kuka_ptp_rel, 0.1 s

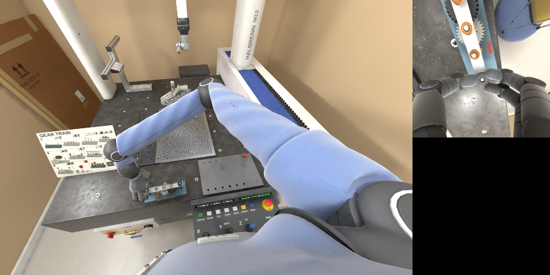R joints 79 -1 -109 102 -74 -15 35, 525 206 67, 0 0 -100, -92 39 0, 15, tips 0 -20 158, 15 18 160, -15 17 159. Torso joints 922. Base. Camera 134 -23 872, 63 -19 -75, -28 -96 0

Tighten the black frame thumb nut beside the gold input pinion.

PTP_REL {A1 -0.66, A2 0.29, A3 0.82, A4 0.01, A5 -0.82, A6 -0.49, A7 10.06}
GRIP(12.7)
SET_middle({middle_x 0.0, middle_y 1.2, middle_z 1.3})
